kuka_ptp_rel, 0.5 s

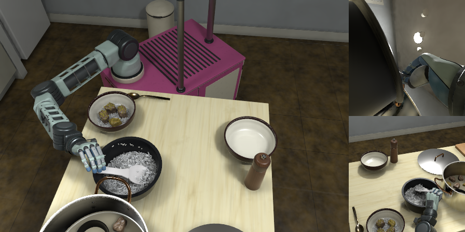R joints -9 91 113 83 -28 9 -89, 716 633 129, 10 96 -25, -40 27 88, 0, tips 12 32 104, 18 44 104, 4 44 105, -10 43 103, -23 42 92. Camera 777 1105 913, -36 -50 -79, -80 60 -2

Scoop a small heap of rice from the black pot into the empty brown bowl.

PTP_REL {A1 -3.30, A2 6.62, A3 8.27, A4 -3.16, A5 2.03, A6 5.52, A7 -1.62}
SET_thumb({thumb_x 1.1, thumb_y 0.0, thumb_z -0.4})
SET_index({index_x -0.2, index_y 0.7, index_z 1.3})
